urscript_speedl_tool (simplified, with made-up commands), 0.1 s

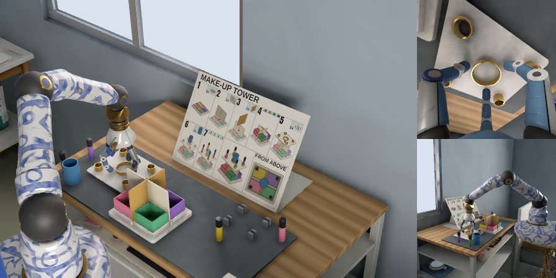R -299 1279 1685, 0 100 0, -73 0 68, 69, tips 0 -42 146, 37 21 146, -37 21 146. Base. Camera 2119, -2 58 82, 100 3 0

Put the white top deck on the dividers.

speedl(in_tool([-0.002, 0.001, 0.005, 0.00, 0.00, 0.00]), a=5)
rq_move(145)
set_thumb([0.000, 0.022, 0.000])
set_index([0.000, 0.000, 0.000])
set_middle([0.009, -0.004, 0.000])
set_base([0.000, 0.000, 0.00])
